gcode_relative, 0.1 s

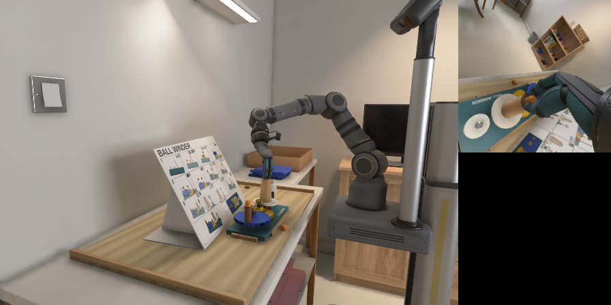R 378 261 159, 1 1 -100, -51 86 0, 9, tips 13 28 104, 20 51 105, 5 49 104. Base. Camera 68 1223 391, 42 -90 -15, -91 -42 1

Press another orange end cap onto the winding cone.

G91 G1 X0.2 Y0.2 Z2.8 A0.0 B0.0 C0.0 S0.0
